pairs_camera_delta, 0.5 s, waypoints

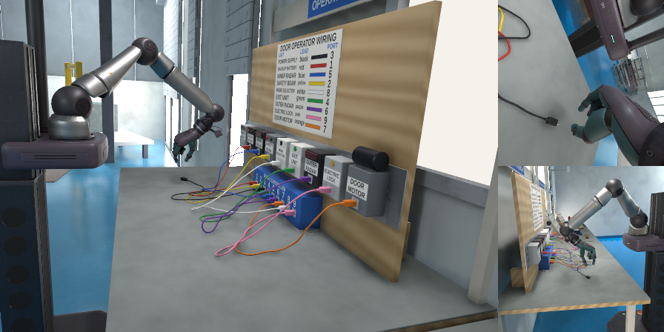R -278 -27 1485, -27 83 49, -82 7 -57, 16, tips 15 25 124, 15 68 125, 7 44 74, -10 40 66, -22 39 59. Base. Camera 392, 6 -98 -21

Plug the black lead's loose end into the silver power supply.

position x=+10 y=+12 z=+10 rotation rx=+0.3 ry=-12.7 rz=-3.2 thumb thumb_x=+0 thumb_y=+0 thumb_z=+0 index index_x=-1 index_y=+0 index_z=+0 middle middle_x=-1 middle_y=+0 middle_z=+0 ring ring_x=+0 ring_y=+0 ring_z=+0 little little_x=+0 little_y=+0 little_z=+0 | base forward=+0 left=+0 turn_left=+0.0
